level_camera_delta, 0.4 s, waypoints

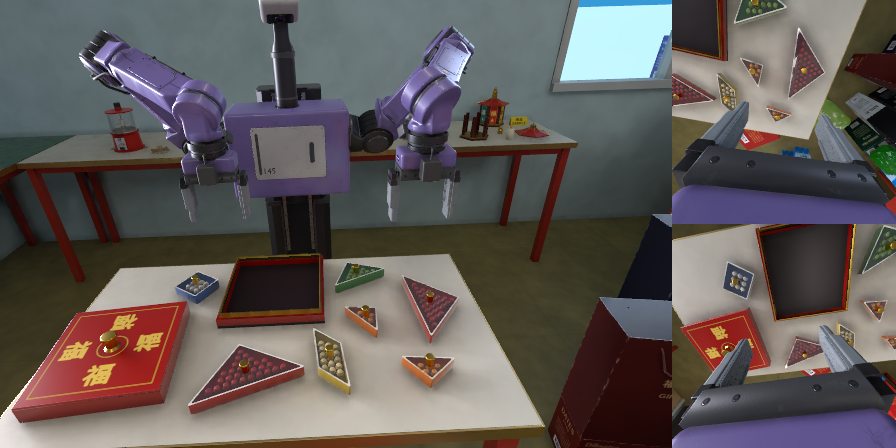R -245 339 682, 0 100 0, 100 0 7, 94. L 151 322 632, 0 100 0, 100 0 7, 94. Base. Camera 606, -1 48 88, 100 3 0

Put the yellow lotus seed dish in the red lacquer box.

R498550435 L447560467500500500444 B500500500
